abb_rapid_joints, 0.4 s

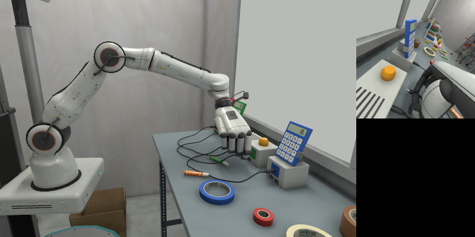R joints -9 35 76 -64 82 85, 753 -20 36, 11 2 -99, 14 -99 0, 0, tips 25 54 153, 26 78 156, 9 64 89, -14 61 80, -31 59 72. Torso joints 342. Base. Camera 493 -757 401, 4 96 -27, 100 -4 0
MoveAbsJ [-9.5,34.5,76.1,-63.6,82.1,84.6], vmax, fine, tool0;
g_MoveTo 0.0;
Set_thumb [25.0,54.4,153.3];
Set_index [26.1,78.5,155.6];
Set_middle [9.1,64.0,89.1];
Set_ring [-14.4,60.8,79.6];
Set_little [-31.2,59.2,72.1];
Set_torso [342.4];
Set_base [0.0,0.0,0.0];

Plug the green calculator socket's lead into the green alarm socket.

MoveAbsJ [-9.5,37.8,70.8,-63.7,83.5,83.0], vmax, fine, tool0;
Set_thumb [28.8,76.4,141.2];
Set_index [30.5,56.6,142.0];
Set_ring [-14.9,60.7,79.0];
Set_little [-30.5,58.9,72.8];
Set_base [0.2,0.0,0.0];
